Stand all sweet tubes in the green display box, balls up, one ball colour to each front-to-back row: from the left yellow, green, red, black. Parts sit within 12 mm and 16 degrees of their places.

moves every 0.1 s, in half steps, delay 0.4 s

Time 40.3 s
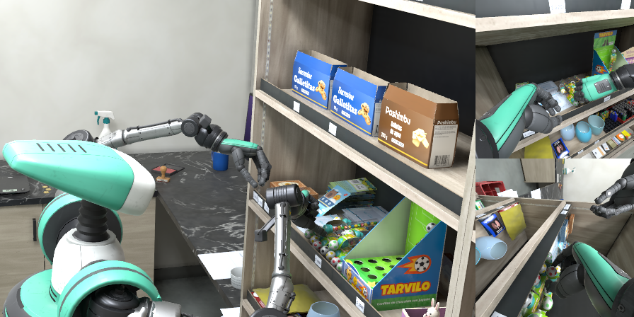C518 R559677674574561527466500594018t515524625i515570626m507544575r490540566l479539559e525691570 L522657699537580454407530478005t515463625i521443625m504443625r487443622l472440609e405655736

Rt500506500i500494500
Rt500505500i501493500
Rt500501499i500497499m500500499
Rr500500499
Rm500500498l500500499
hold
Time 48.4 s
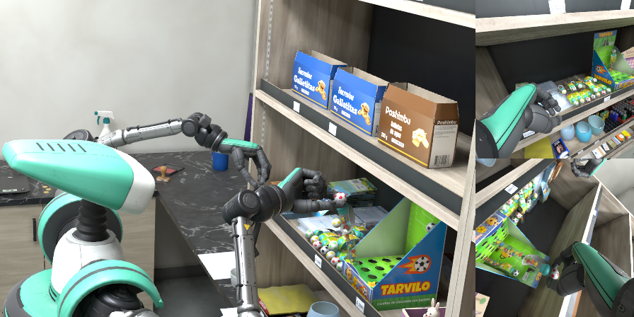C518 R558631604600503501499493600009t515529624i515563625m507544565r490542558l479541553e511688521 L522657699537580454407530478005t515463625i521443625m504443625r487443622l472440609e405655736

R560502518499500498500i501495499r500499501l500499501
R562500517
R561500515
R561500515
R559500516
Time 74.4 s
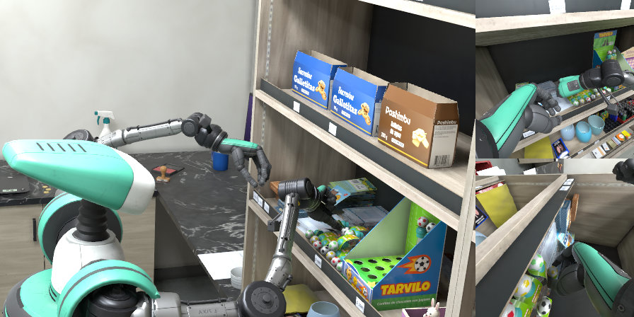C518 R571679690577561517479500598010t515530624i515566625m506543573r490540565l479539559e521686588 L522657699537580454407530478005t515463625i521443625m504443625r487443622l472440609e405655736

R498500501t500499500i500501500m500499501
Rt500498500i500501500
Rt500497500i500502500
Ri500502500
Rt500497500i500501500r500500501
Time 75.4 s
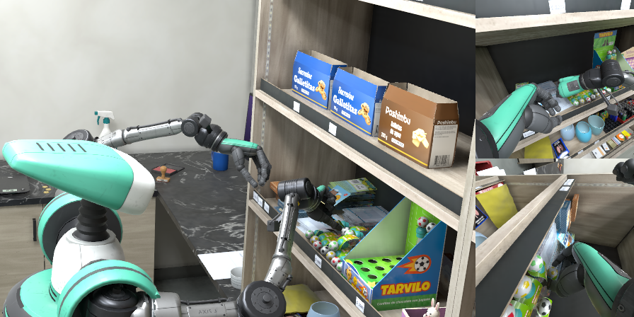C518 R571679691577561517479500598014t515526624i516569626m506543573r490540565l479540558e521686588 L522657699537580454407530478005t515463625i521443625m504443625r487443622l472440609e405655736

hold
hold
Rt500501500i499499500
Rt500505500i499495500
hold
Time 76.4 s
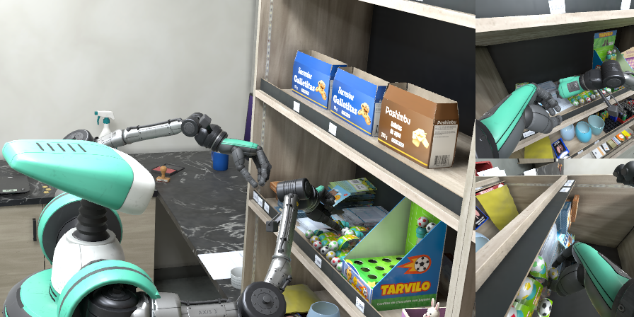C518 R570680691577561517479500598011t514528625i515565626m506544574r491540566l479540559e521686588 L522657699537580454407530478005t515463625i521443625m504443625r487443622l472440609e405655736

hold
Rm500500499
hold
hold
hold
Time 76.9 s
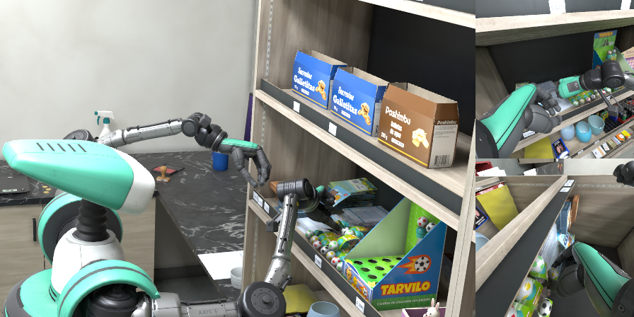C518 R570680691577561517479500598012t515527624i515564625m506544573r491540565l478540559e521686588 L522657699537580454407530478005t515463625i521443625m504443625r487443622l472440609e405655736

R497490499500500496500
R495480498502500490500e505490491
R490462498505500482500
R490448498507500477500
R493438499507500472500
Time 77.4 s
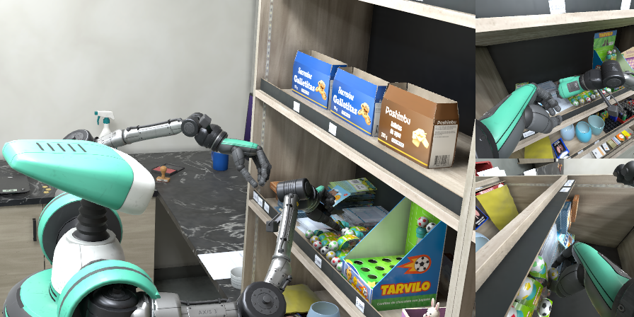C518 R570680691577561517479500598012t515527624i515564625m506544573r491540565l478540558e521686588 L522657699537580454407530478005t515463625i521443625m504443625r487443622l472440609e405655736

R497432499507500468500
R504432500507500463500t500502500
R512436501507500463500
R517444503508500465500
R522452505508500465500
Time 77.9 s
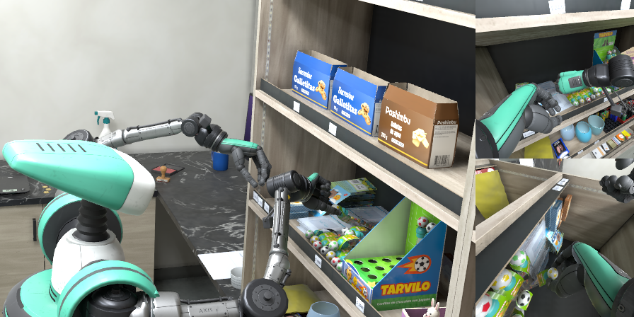C518 R569667690587545519479500598011t515528624i515564625m506544573r491540565l478540558e522684586 L522656699537580454407530478005t515463625i521443625m504443625r487443622l472440609e405655736

R527462505507500468500
R527468505506500471500i500499500
R522476505505500478500t499501500
R517484503503500483500
R508492503502500490500t499502500
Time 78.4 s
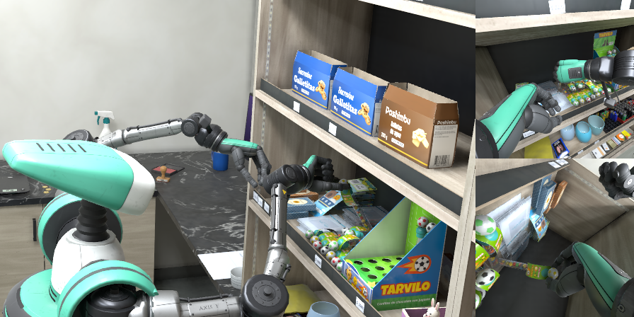C518 R574652691597515521479500598010t515528624i515563625m506544573r491540565l478540558e523681584 L522657699537580454407530478005t515463625i521443625m504443625r487443622l472440609e405655736

Ri500499500
hold
hold
hold
Ri500498499
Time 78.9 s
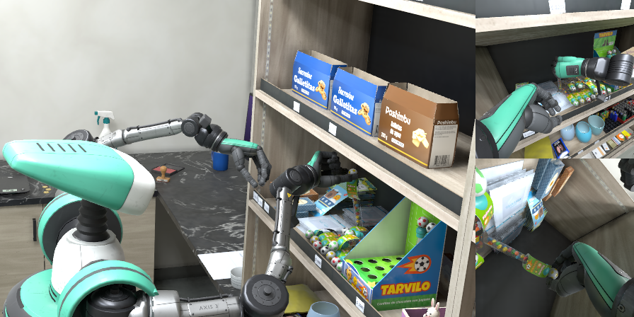C518 R578647692598500521479500598009t514529624i515563625m506544573r491540565l478540558e523681585 L522657699537580454407530478005t515463625i521443625m504443625r487443622l472440609e405655736

hold
hold
hold
hold
hold
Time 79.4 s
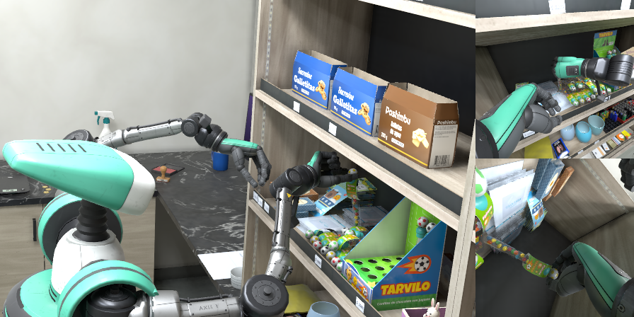C518 R578647692598500521479500598011t514528625i515564626m506544573r491540565l478540558e523681585 L522657699537580454407530478005t515463625i521443625m504443625r487443622l472440609e405655736

R500498500t501506499i501495499m500500499r499501499l501500499
R502496499t501507498i501494498m500500497r500500497l501500498
R500494500t501508498
R499492498m500500497r500500497l500500498
R495486498i501494499m500500497l500500498
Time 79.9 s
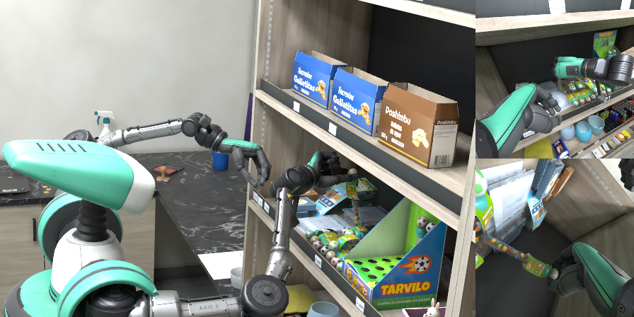C518 R578647692598500521479500598011t514528625i515564625m506544573r491540565l478540558e523681585 L522657699537580454407530478005t515463625i521443625m504443625r487443622l472440609e405655736

R489476496m500500497r500501498
R475464490
R461454479501502502500t501506499r500501498l500501498
R445454464500504504500
R437458453500506504500t501507498i501492498m500500499r499501499
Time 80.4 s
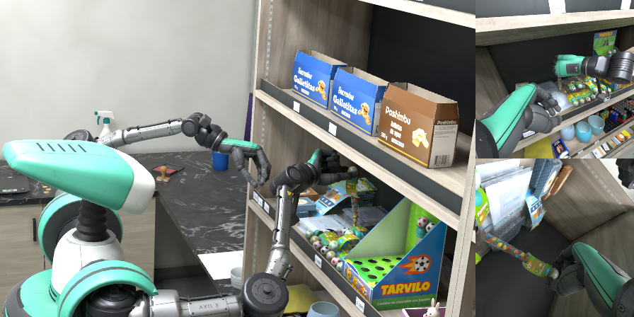C518 R578645692598500521479500598010t515529624i516564625m506544568r490540561l479540555e523680585 L522657699537580454407530478005t515463625i521443625m504443625r487443622l472440609e405655736

R441468438500506504500
R452478423502506504500t501509498i501491498m500500498r500501499
R467488409502506504500t501510498i501490498r500501498l500501499
R476496400504506503500t501511497i501489497m500501498l500501498
R480498394504506503500t501512497i502488496m500501498r500501498e506512417
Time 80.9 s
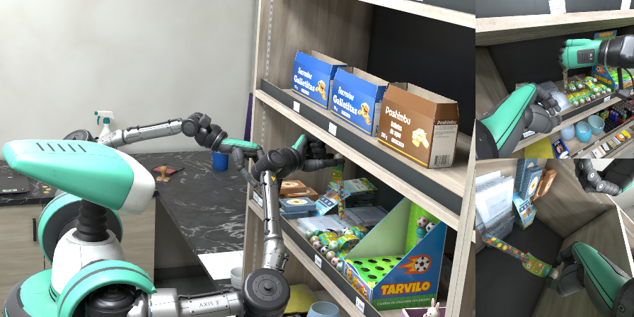C518 R566635684598502519481500598009t515529624i516563626m506544566r490541559l478541553e523676582 L522657699537580454407530478005t515463625i521443625m504443625r487443622l472440609e405655736

R480498394503508501500t501514496i502486495
R480498394503508501500i502487496
R481498396503506501500
R481500396504506503500t501513496
R483500397504508503500
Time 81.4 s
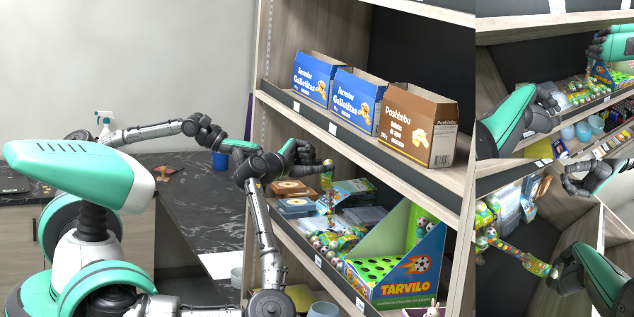C518 R558632660599503514486497599009t515530624i516563626m506545564r490543557l478542551e526679566 L523657699537580454407530478005t515463625i521443625m504443625r487443622l472440609e405655736

R490500401503512501500
R496500409503514501500
R502502430503512501500
R504500454501508502500
R505500478t501511497i501489496m500500499
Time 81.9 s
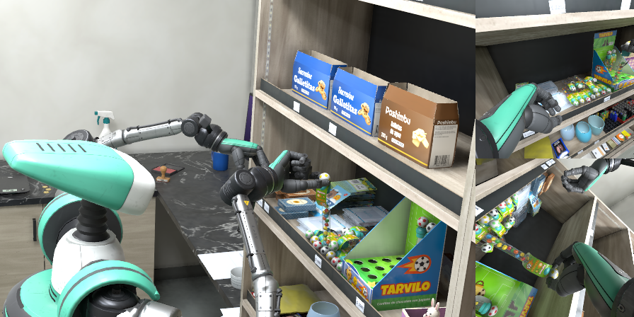C518 R553632634600503509491494599009t515530624i516563626m506545563r490543556l478542551e523682545 L522657699537580454407530478005t515463625i521443625m504443625r487443622l472440609e405655736

Rt501507498i501493498
R500500500500502500500t501506499i501494499m500500501
Ri501494499m500499502r500499501l501499501
Rm500499503
Ri500493498r500499502l500499502
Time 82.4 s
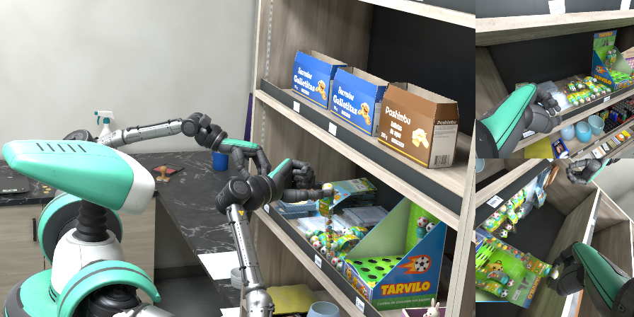C518 R554632620600504502498493600009t515530624i515563625m506545563r490543556l478542551e519683534 L522657699537580454407530478005t515463625i521443625m504443625r487443622l472440609e405655736

hold
hold
hold
hold
R498502501500500491500
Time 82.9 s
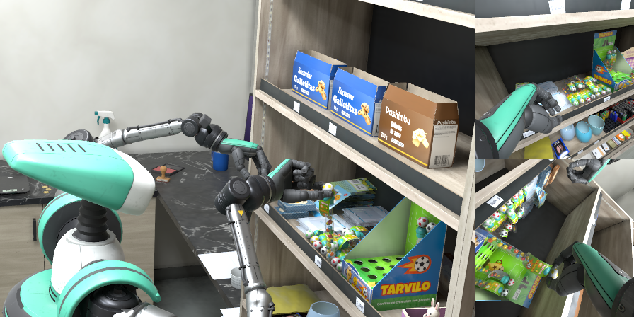C518 R554632620600503501499493600010t515529624i515563626m507544565r490542558l478541553e519683534 L522657699537580454407530478005t515463625i521443625m504443625r487443622l472440609e405655736

R496508502502500481500t500505499i501494499m500500501
R496514502502500472500i501495499m500500502r500500501l501500501
R497516504502500468500
R500516504501498466500
R505514506500498469500m500500501r500500501
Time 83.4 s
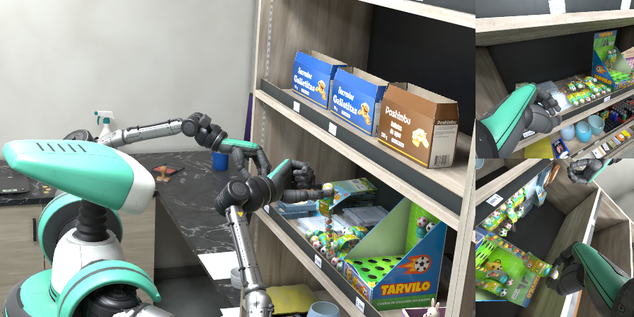C518 R554632621600500501499493600010t515529625i515563626m507544565r490542559l478541553e519684533 L522657699537580454407530478005t515463625i521443625m504443625r487443622l472440609e405655736

R525510510500500478500
R545506516
R560502518
R562500519
R564500518
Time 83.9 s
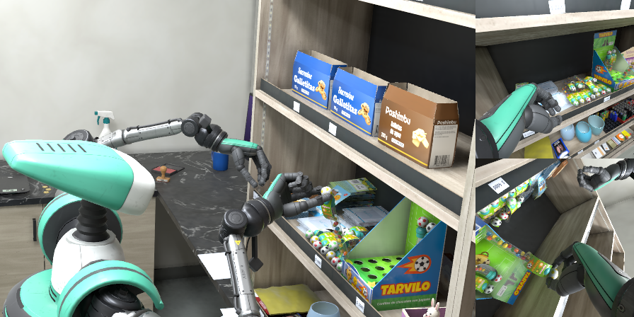C518 R554635622596474502496491600010t515529625i515564626m507544567r490542560l479541554e515692527 L522657699537580454407530478005t515463625i521443625m504443625r487443622l472440609e405655736

R564500518
R563500516
R562500517
R552500515t500506498i500494498
R541500511t501507498i501493498m500500499r500500499
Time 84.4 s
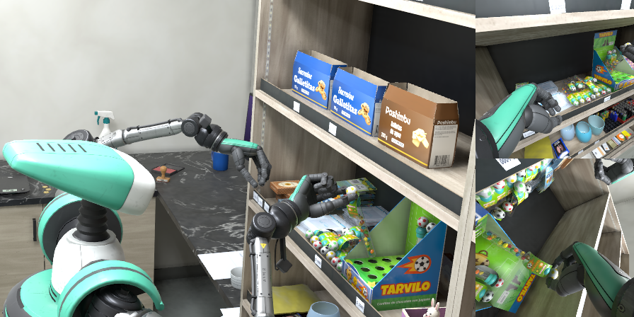C518 R569636626596472501496491600010t515529625i515564626m507544568r490542560l479541554e517695531 L522657699537580454407530478005t515463625i521443625m504443625r487443622l472440609e405655736

R521498506
R507500501t501505499i501495499
Rt500505499
Rm500500501r500500501
hold
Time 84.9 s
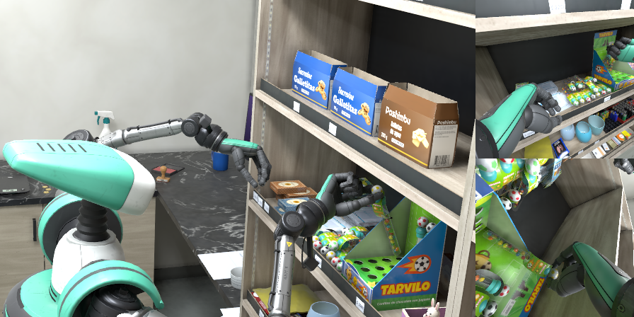C518 R582636630596472501496491600009t515529624i515563626m507544567r490542560l479541554e519695537 L523657699537580454407530478005t515463625i521443625m504443625r487443622l472440609e405655736

hold
hold
hold
hold
hold
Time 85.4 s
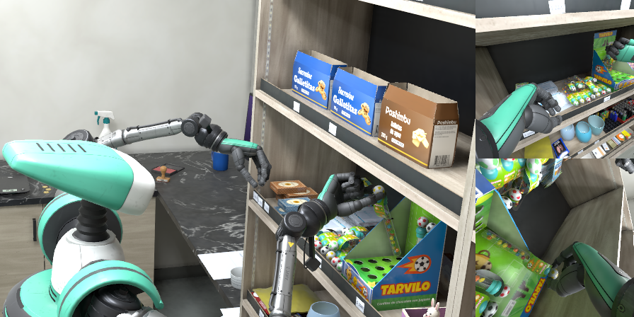C518 R583636630596471501496491600010t515529624i516564626m507544567r490542560l479541554e519695537 L522657699537580454407530478005t515463625i521443625m504443625r487443622l472440609e405655736

hold
R505502502
R510504506
R510506506
R504506505
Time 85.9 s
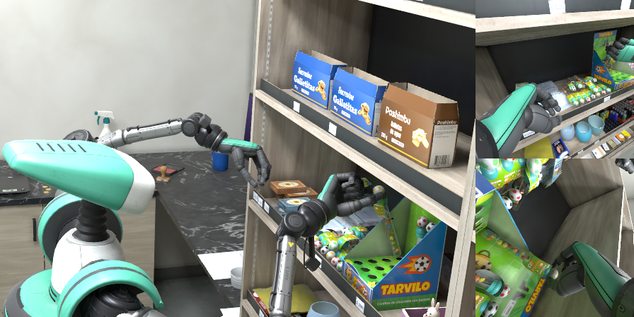C518 R583636630596471501496491600010t515529624i516564626m507544568r490542560l479541554e519695537 L522657699537580454407530478005t515463625i521443625m504443625r487443622l472440609e405655736

R501508502
R500510500
R499512498
R497514499
R497516499
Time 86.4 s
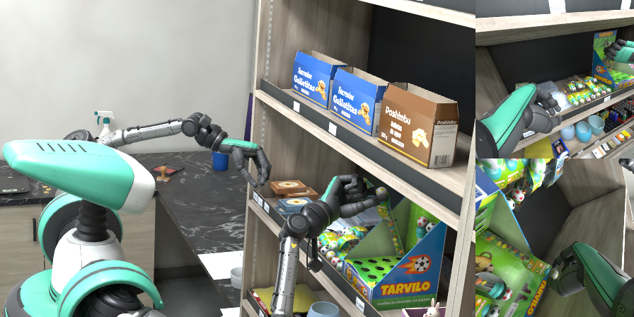C518 R584637631596471501496491600010t515529624i516564626m507544568r490542560l479541554e519695538 L522657699537580454407530478005t515463625i521443625m504443625r487443622l472440609e405655736

R498514501
R500508500
hold
hold
hold
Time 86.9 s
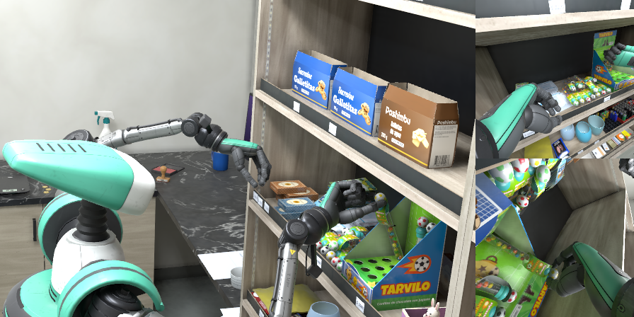C518 R584641631596471501496491600010t515529624i516564626m507544568r490542560l479541554e519698537 L522657699537580454407530478005t515463625i521443625m504443625r487443622l472440609e405655736

hold
hold
hold
hold
hold
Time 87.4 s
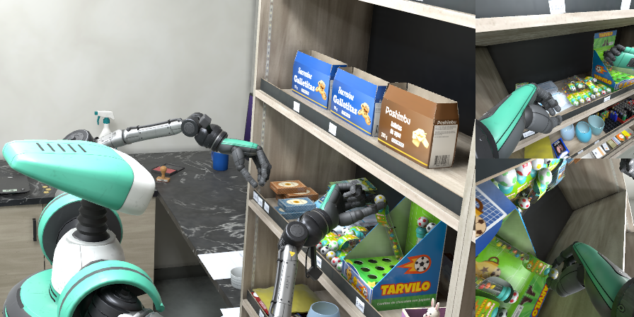C518 R584641631596471501496491600010t515529624i516564626m507544568r490542560l479541554e518698537 L522657699537580454407530478005t515463625i521443625m504443625r487443622l472440609e405655736

R508496498501496506500
R518492496499490516500
R527490491498484523500
R529488491495480527500
R524492490493472523500
R519494493492466515500
R515496490493464512500
R515494490493464512500t501506499i500493498
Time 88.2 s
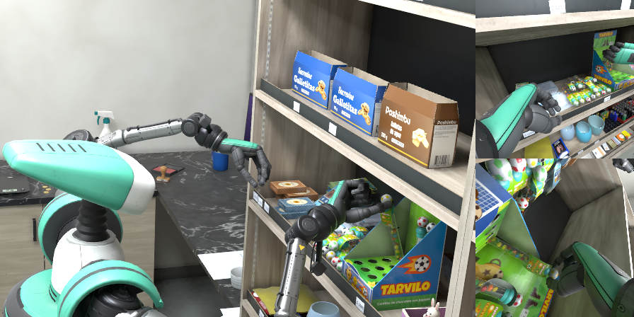C518 R588641631598483509489491599010t515529624i516564626m507544568r490542560l479541554e519693535 L522657699537580454407530478005t515463625i521443625m504443625r487443622l472440609e405655736

R515494490492464511500m500500499r499500499e503492505
R515496495492462511500i500494498e513510527
R514498497494460510500i501494498e519510540
R515498499494460510500t501506499
R515506499491462509500
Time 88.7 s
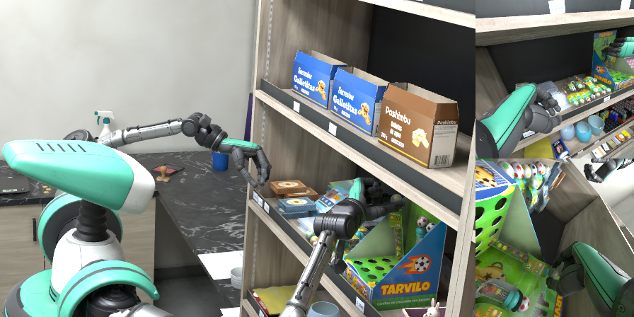C518 R593640630593497537463495593010t515529624i515563626m507544568r490542560l479541554e517681529 L522656699537580454407530478005t515463625i521443625m504443625r487443622l472440609e405655736

R515512499491466509500
R514522502495476509500t501507498r500500499l500500499
R516528506500486509500t501506499i500496500
R512528506504494503500i500496499m500500501r501500500l501500500
R508520503507498497500t501504499i500496499r500500501l500500501
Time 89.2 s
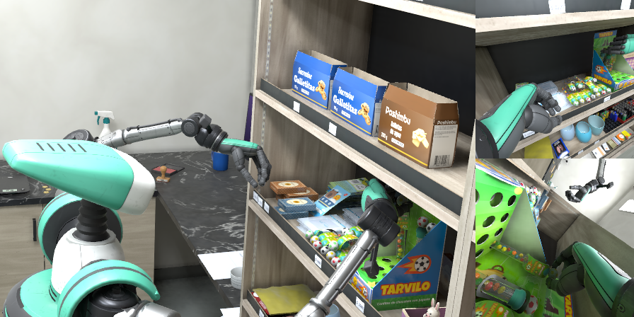C518 R596641630576508565435497576010t515528625i515563625m507544567r490542560l479541554e521682538 L522657699537580454407530478005t515463625i521443625m504443625r487443622l472440609e405654736

R503510501506500495500t500501500i500498499m500500501
Rt500499500i500500499m500500499r499500500l499500500
Rt500499500i500501500m500500499l500500499
Rt500498500i500502500
Rt500498500i500503500
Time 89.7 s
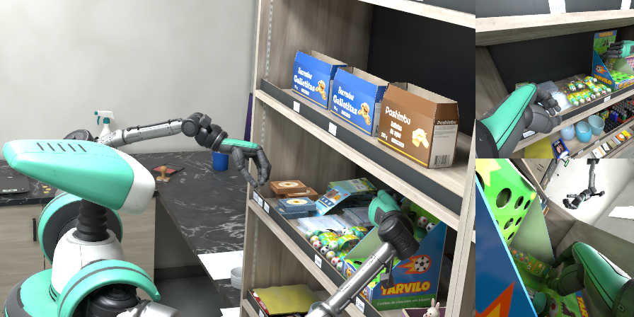C518 R599647631569508572428494569010t515529625i515563625m507544567r490542560l478541554e523684544 L522657699537580454407530478005t515463625i521443625m504443625r487443622l472440609e405655736

Ri500502500
Rm500500502r500500502l501500502
R500498500i500501500m500501503l501498503
R500496500m499501503
R500494500m500500502r500500502l500499502
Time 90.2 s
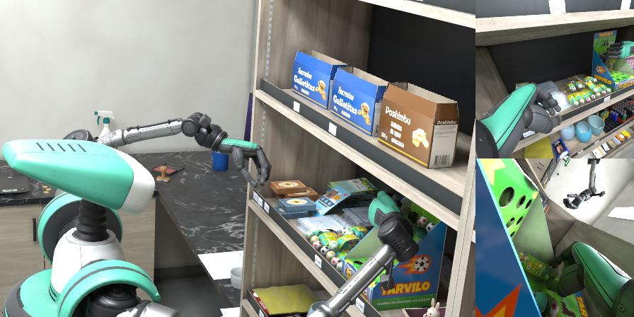C518 R599647631569507572428494569014t514526625i515566625m507544567r489541560l478540553e523684544 L522657699537580454407530478005t515463625i521443625m504443625r487443622l472440609e405655736

R498494501m500500502
Rm500500502r500500502
Rm500500502r500499501l501500501
hold
hold
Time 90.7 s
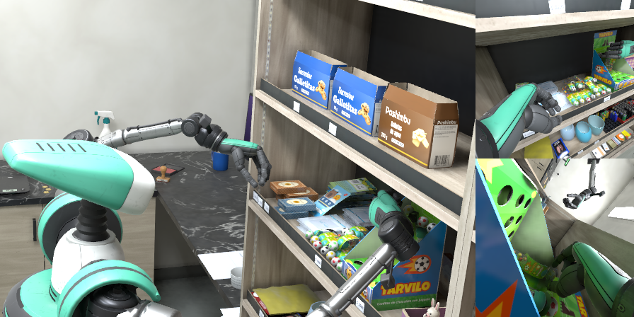C518 R599646631569507572428494569015t514525625i515567625m507544570r490541562l478539557e523684545 L522657699537580454407530478005t515463625i521443625m504443625r487443622l472440609e405655736

hold
hold
hold
Ri499501501
hold
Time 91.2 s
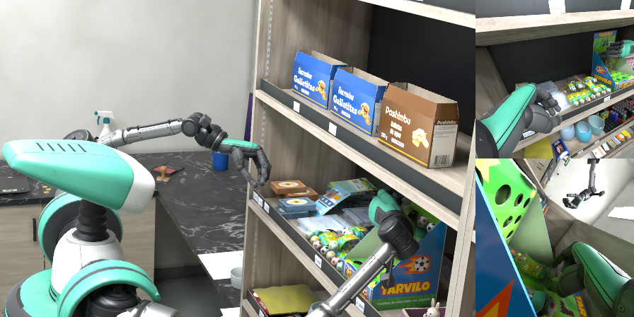C518 R599646631569507572428494569015t514525625i515567625m507544572r490540564l479539558e523684545 L522657699537580454407530478005t515463625i521443625m504443625r487443622l472440609e405655736

hold
hold
hold
hold
Ri500500499
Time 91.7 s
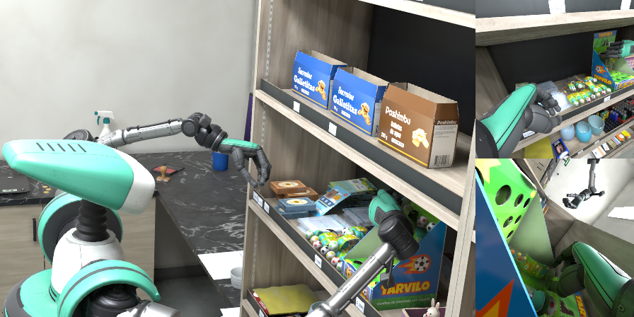C518 R599646631569507572428494569015t514525625i515568626m507544572r490540564l479539558e523684545 L522657699537580454407530478005t515463625i521443625m504443625r487443622l472440609e405655736

hold
hold
Rm500500501r500500501l500500501
Rm499500502r500500502
Rl500500501
